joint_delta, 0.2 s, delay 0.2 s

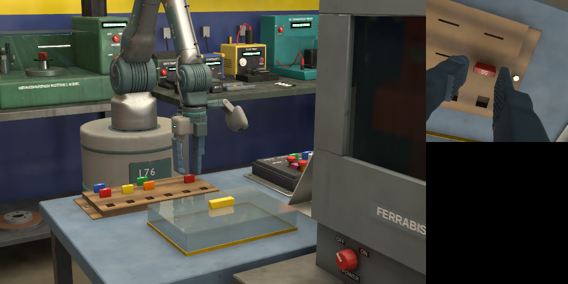R joints -1 26 127 0 28 2, 453 5 52, 0 0 -100, 1 100 0, 36. Torso joints 222. Base. Camera 1811 -702 499, -85 48 -24, 49 87 0

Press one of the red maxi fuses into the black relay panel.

R503532503500466498464 B500500500
